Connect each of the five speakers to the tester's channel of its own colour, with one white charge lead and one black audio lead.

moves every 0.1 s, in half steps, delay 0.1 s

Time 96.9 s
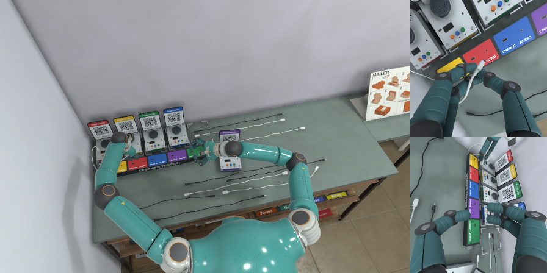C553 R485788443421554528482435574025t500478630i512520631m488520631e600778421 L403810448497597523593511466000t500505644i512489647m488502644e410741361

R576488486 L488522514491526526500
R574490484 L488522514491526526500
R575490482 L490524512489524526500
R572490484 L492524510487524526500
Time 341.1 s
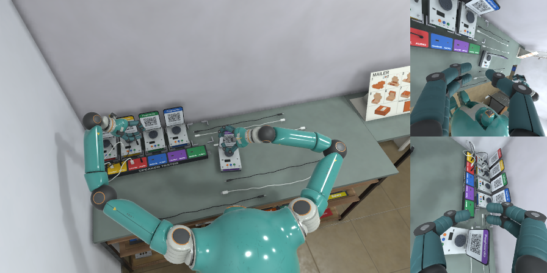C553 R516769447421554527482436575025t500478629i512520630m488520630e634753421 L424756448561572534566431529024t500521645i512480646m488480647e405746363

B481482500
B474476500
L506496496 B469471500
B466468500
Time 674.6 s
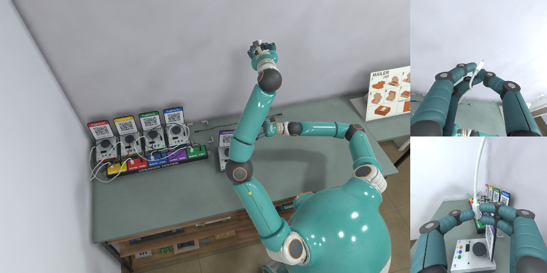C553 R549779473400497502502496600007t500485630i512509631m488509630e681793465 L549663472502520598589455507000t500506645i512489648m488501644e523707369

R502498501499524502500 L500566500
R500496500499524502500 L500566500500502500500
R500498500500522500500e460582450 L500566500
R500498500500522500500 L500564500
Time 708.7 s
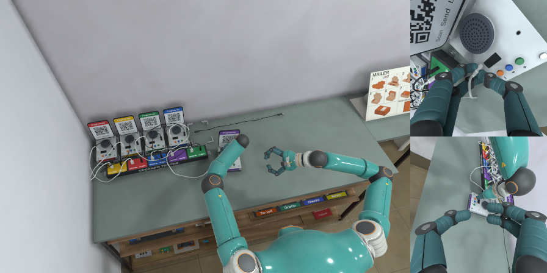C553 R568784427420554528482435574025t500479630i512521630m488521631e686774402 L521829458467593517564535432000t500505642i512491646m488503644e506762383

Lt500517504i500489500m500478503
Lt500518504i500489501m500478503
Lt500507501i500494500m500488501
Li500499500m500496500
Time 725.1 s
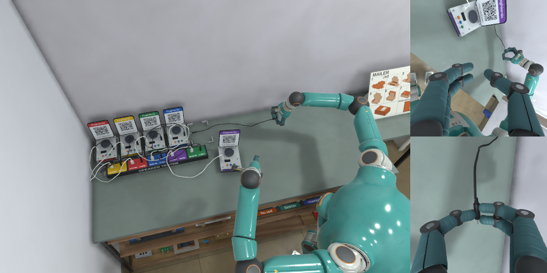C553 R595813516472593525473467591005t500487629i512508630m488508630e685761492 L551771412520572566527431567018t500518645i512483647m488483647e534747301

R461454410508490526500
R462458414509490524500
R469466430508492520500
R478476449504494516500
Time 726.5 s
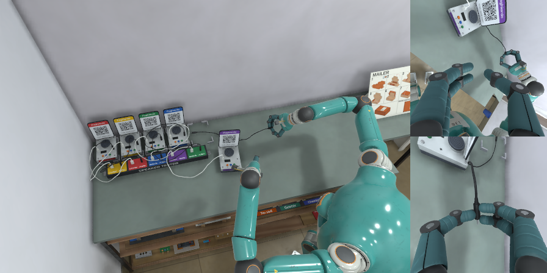C553 R583800489447579529474452584005t500487629i512508630m488508630e686759492 L551771412520572566527431567018t500518645i512483647m488483647e534747301

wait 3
R497500500500498500500 B500500498
R496500499 B501501496
R494500497500498500500t500505497i500497499m500497499 B501502495
R492500497500498500500 B501503494
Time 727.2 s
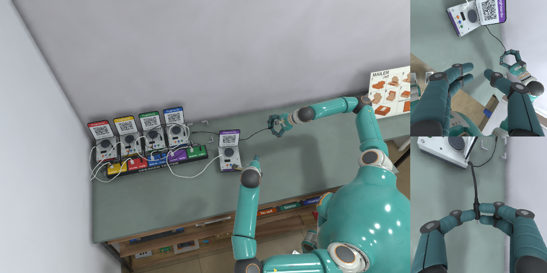C553 R583800490446579529474452584005t500487629i512508630m488508630e686759492 L551771413521572566527431567018t500518645i512483647m488483647e534747302

R490500496500498500500 B501503493
R492500494500496500500 B502503492
R490500496500496500500 B502504491
R487500496500496500500 B502504490
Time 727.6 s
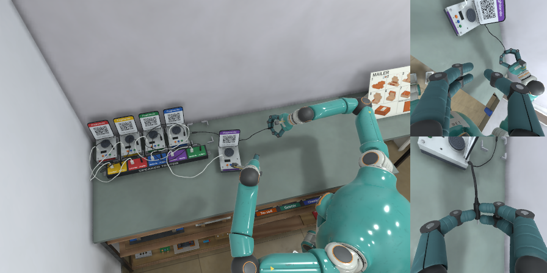C553 R583800490447579529474452584005t500487629i512509631m488509631e686761490 L551771414522572566529431566018t500518645i512483647m488483647e531747304

R487500493500496500500 B502505489
R487500493500494500500 B502505488
R484500493500494500500 B502505486
R483500492500494500500 B502506485
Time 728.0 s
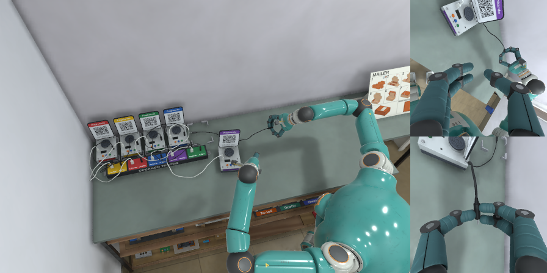C553 R583800489446579529474452584005t500487629i512509631m488509631e686762488 L552771416525572565531431565018t500518645i512483647m488483647e528747306

R483500492500494500500 B503507485
R481500491500494500500 B503507484
R479500490500494500500 B503507483
R479500490500492500500 B503507482
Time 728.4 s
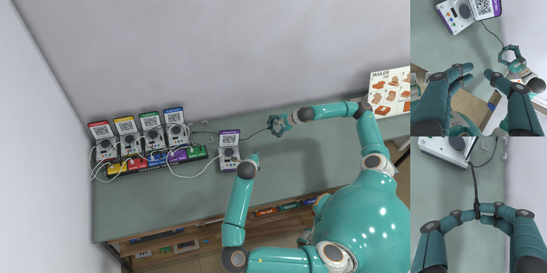C553 R583800489447579529474452584005t500487629i512509631m488509631e687763486 L552771420528572564534431564018t500518645i512483647m488483647e524747311

R479500491500492500500 B504507481
R477500490500492500500 B504508480
R477500490500492500500t500506496i500496498m500495498 B504508480
R477500488500492500500 B503509479
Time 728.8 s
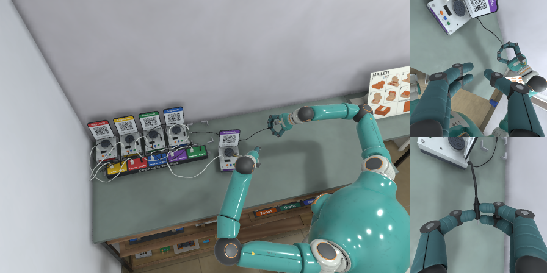C553 R583800490447579529474452584005t500487629i512509631m488509631e687766482 L553771425532572562538431561018t500518645i512483647m488483647e517747319

R477500488500492500500 B503509478
R475500487499492502500 B504509478
R475500488499490502500 B505509478
R472502489500490500500 B504509477
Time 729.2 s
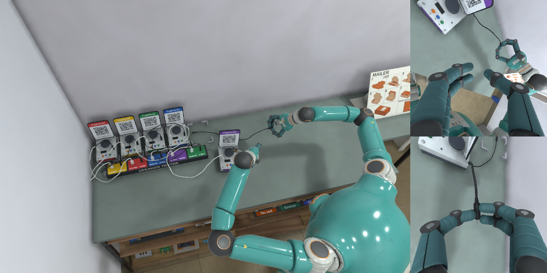C553 R583800490446579529475452584005t500487629i512509631m488509631e688767479 L555771428535572560542431559018t500518645i512483647m488483647e513747324

R472500488500490500500 B504509476
R475498487500492500500 B504510476
R473500487500490500500 B504510476
R471502486500490500500 B505510476
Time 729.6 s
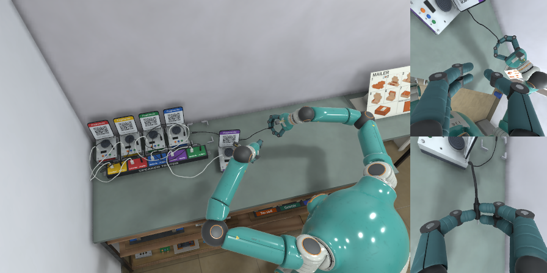C553 R584800490446579529474452584005t500487629i512509631m488509631e688769473 L557771434540572556547431555018t500518645i512483647m488483647e506747334

R472500488500490500500 B505510476
R472500488500490500500 B504510476
R474500485500490500500 B504510475
R474498486500490500500 B505510475
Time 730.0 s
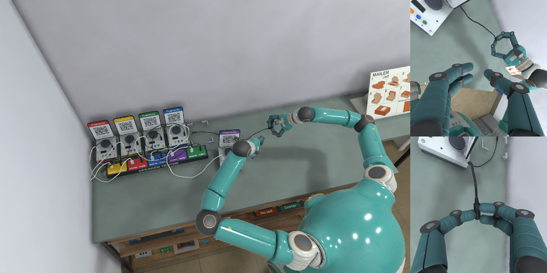C553 R584800490447579529474452584005t500487629i512509631m488509631e688770469 L560771439544572553551431551018t500518645i512483647m488483647e501747343

R471500487500490500500 B505510476
R470502488500492500500 B504510476
R473500487500492500500 B504510476
R475498487500490500500 B504510476
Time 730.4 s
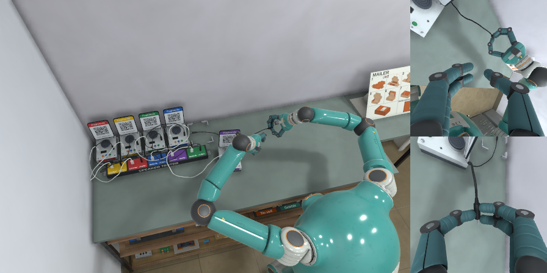C553 R584800490447580529475452584005t500487629i512509631m488509631e687770466 L562771443548572550554431548018t500518645i512483647m488483647e498747350

R473500486500490500500 B504509476
R473500487499490502500 B505509476
R474500488499490502500 B505510477
R476500489500492500500 B504510478
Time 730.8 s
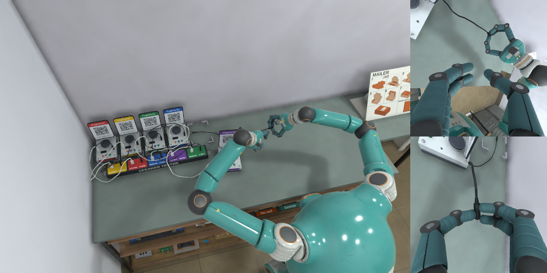C553 R584800490446579529475452584005t500487629i512509631m488509631e687771462 L565771447551572546557431544018t500518645i512483647m488483647e494747359

R474500487500492500500 B504509478
R476500488500492500500 B504508478
R477500491500492500500 B504508479
R477500491500492500500 B503508480
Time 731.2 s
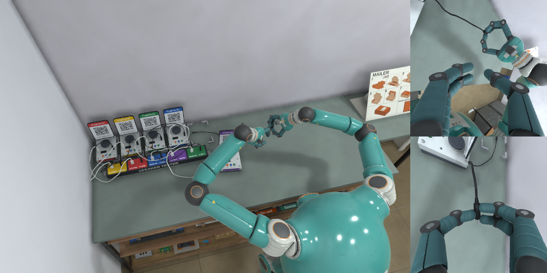C553 R584800490447579529475452584005t500487629i512509631m488509631e686772458 L568771451555572542561431539018t500518645i512483647m488483647e491747370

R478500490500492500500 B503508480
R478500488500492500500 B503508481
R479500491500492500500 B503508482
R481500491500492500500 B503507483
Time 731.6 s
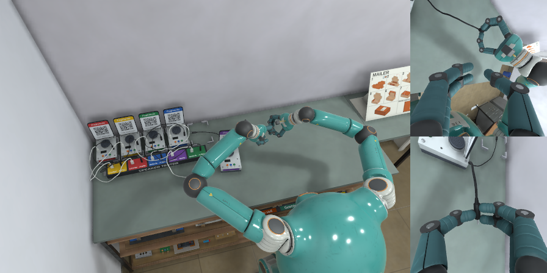C553 R584800490447579529475452584005t500487629i512509631m488509631e685772455 L571771454557572540562431536018t500518645i512483647m488483647e489747376

R483500492500494500500 B503506484
R485500492500494500500 B503506485
R485500492500494500500 B503506485
R482500494500494500500 B503506486
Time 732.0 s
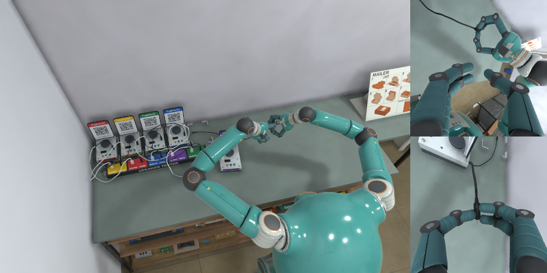C553 R585800490447579529475452584005t500487629i512509631m488509631e685772453 L573771456559572537564431533018t500518645i512483647m488483647e488747383

R484500495 B502505488
R488500493500496500500 B502505489
R490500493500496500500 B502504489
R490500495500496500500 B502504490
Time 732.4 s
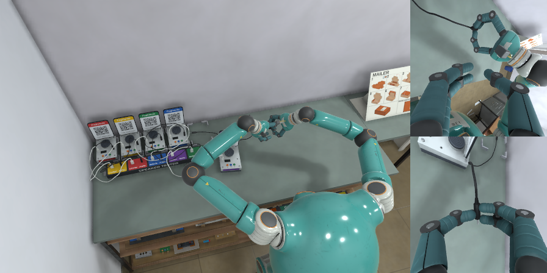C553 R585800490447579529475452584005t500487629i512509631m488509631e684772451 L575771458560572535565431531018t500518645i512483647m488483647e487747388

R490500498 B501503492
R492500496500498500500 B501503493
R494498496500498500500 B501502494
R494498498500498500500 B501502495
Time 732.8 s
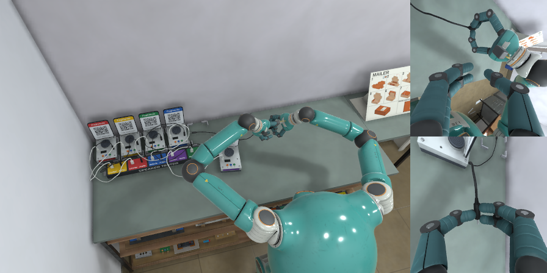C553 R585800490447579530475452584005t500487629i512509631m488509631e684772449 L577771459561572533566431529018t500518645i512483647m488483647e487747392

R496500500500498500500 B501502497
B500501498
R498500498
hold
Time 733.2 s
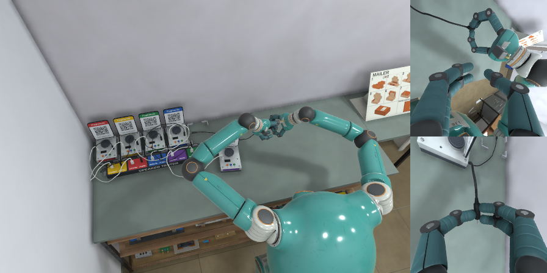C553 R585800490447580529475452584005t500487629i512509631m488509631e684772449 L577771460561572532566431528018t500518645i512483647m488483647e487747393

Ri500496499
hold
hold
hold
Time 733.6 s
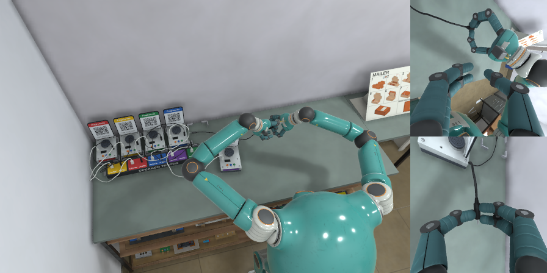C553 R585800490447579529475452584005t500487629i512509631m488509631e684772449 L577771460561572532566431528018t500518645i512483647m488483647e487747393

R504500500 L500502502
R524500504502498506500 L492508520
R546500511504494512500 L483516540
R566502515506490520500 L479526558
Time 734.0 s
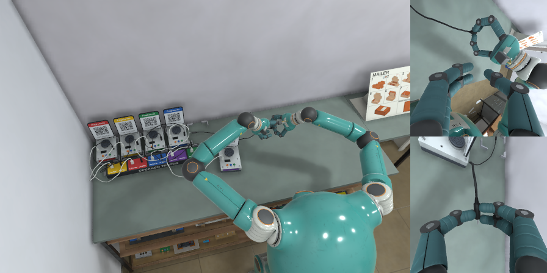C553 R590800491443577530476450583005t500487629i512509631m488509631e690774447 L575773464561572532566431528018t500518645i512483647m488483647e487748395

R564498511507488528500 L477534570
R510498498509488530500 L479542572
R450498487511488530500 L487546566
R434500483510490524500 L501544542
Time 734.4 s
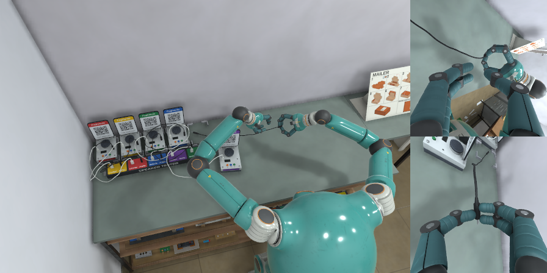C553 R594799491428563529480440578005t500487629i512509631m488509631e701779441 L571780477562572532566431528018t500518645i512483647m488483647e491753400

R450500487506494514500 L514534516
R476500494502498508500 L514516502
R494500498 L506506498
hold
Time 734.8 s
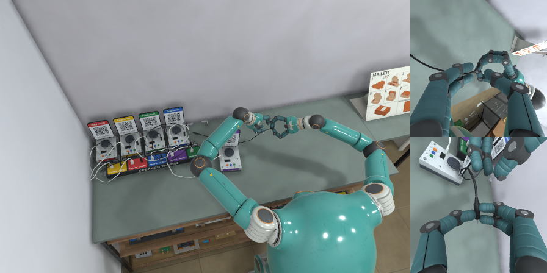C553 R585799489421554529483436575005t500487629i512509631m488509631e697785441 L573786481561572532566431528018t500518645i512483647m488483647e494757403

R498500500
hold
hold
hold
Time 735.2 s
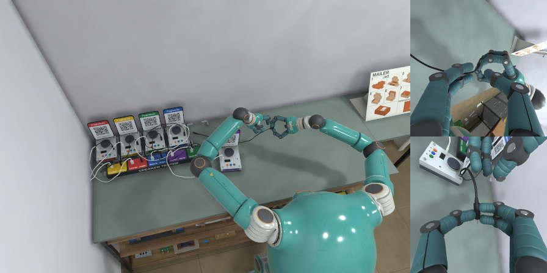C553 R585799489421554528483436575005t500487629i512509631m488509631e697785441 L573786481561572533566431528018t500518645i512483647m488483647e494757403

L512514514506508512500
L523526528512518524500
L526524524513522528500
L522514510515520528500m500501500
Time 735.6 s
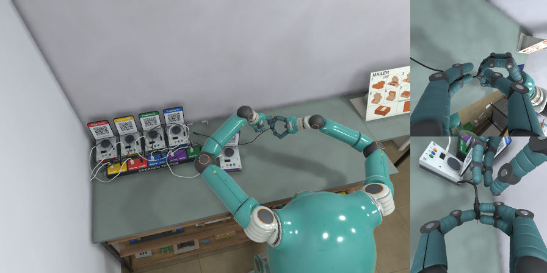C553 R585799489421554529483436575005t500487629i512509631m488509631e697785441 L576790485556577531576438519019t500518645i512483647m488482647e498757407

L518510492514516524500
L516510482510512516500m500502500
L518514480504508508500m500503499
L516512486
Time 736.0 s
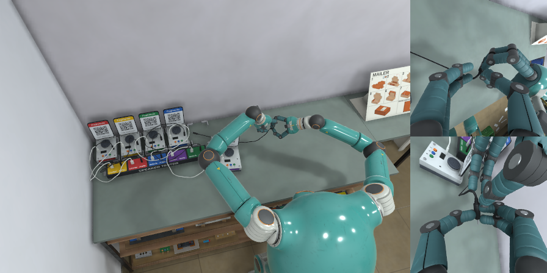C553 R585799489421554528483436575005t500487629i512508631m488509631e697785441 L580793483547582532586450504018t500518645i512483647m488483647e502754410

L512510492
L508508496m500501500
L506506500
R500498500500500500500
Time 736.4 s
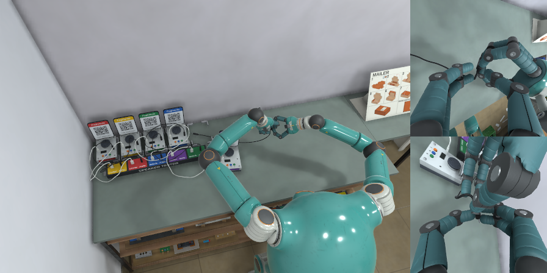C553 R585799489421554528483436575005t500486629i512507630m488509632e697785441 L582794482547582532586450504017t500518645i512483647m488484646e503755410

Lm500499501
Lt500496500i500505500m500503501
Ri500499500 Lt500495500i500506500
Lt500495500m500504500
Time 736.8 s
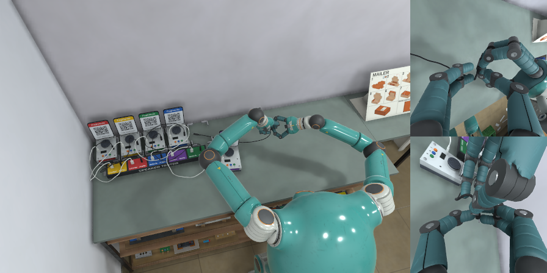C553 R585799489421554528483436575005t500486629i512507630m488509632e697785441 L582795482547582532586450504015t500517645i512484647m488485646e503755410

Lt500495500i500506499m500505500
Lt500495500i500506499m500505500
Lt500495500i500506500
Lt500495500i500505500m500505500
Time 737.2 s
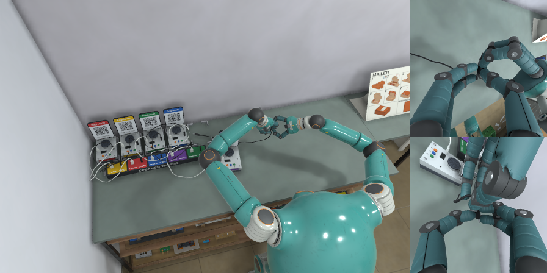C553 R585799489421554528483436575005t500486629i512507631m488509632e697785441 L582795482547582532586450504003t500511646i512491646m488489647e503755410

Lt500501500i500505500m500505500
Li500500499m500506500
Lt500501499i500499499m500506499
Rm500494496 Lm500506499
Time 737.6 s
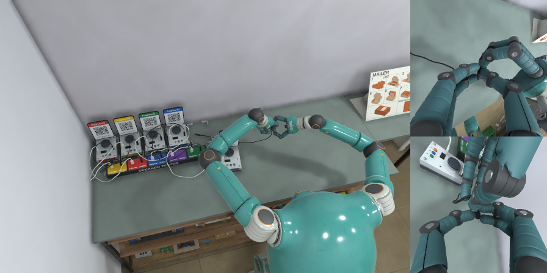C553 R585799489421554528483436575005t500486629i512507631m488509632e697785441 L582795482547582532586450504001t500512646i512493647m488493647e503755410

Lm500506499
Lt500495498i500502499m500503499
Lt500487495i500509497m500508496
Lt500480490i500514494m500513493
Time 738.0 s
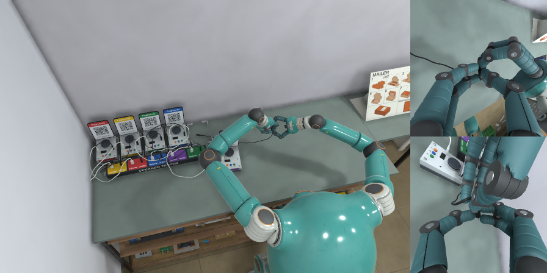C553 R585799489421554528483436575005t500486629i512508631m488509632e697785441 L582794482547582532586449504000t500512646i512492646m488496647e503755410

Lt500479489i500515493m500515492
Lt500480489i500515493
R500500502
hold
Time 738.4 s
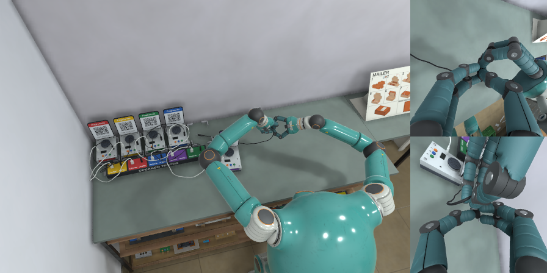C553 R585799489421554528483436575005t500486629i512508631m488509631e697785441 L582795482547582532586450504000t500508645i512494646m488499645e503755410

hold
L500500498
Lt500482490m500512494
Lt500488493i500509495m500506496
Lt500500498i500498499m500494500
Lt500509501i500490501m500485502
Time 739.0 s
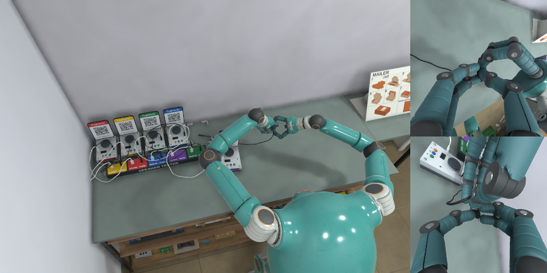C553 R585799489421554528483436575005t500486629i512508631m488509631e697785441 L582794482547582532586450504000t500509644i512494646m488498645e503755410

Lt500510501i500489501m500485502
Lt500510501i500489501m500486501
Lt500504501i500495501m500490501
Li500499500m500493500
